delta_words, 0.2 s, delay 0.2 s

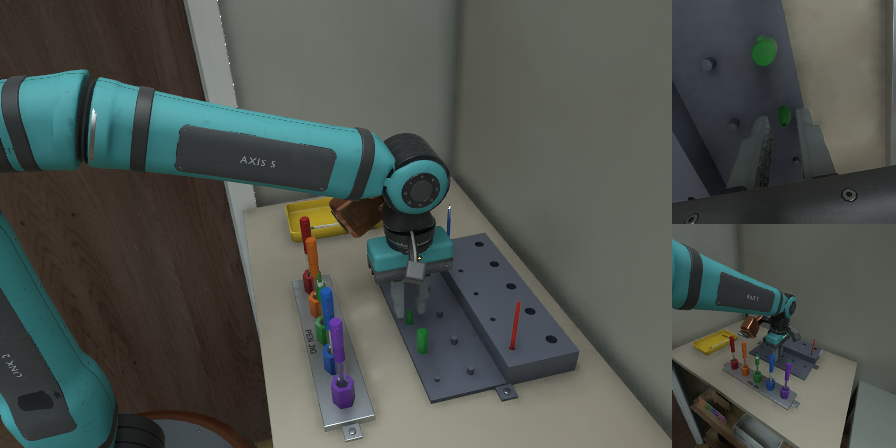R 66 554 596, 0 100 0, -98 0 -20, 22. Camera 597, -4 56 83, 100 8 0

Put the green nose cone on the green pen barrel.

R down 20
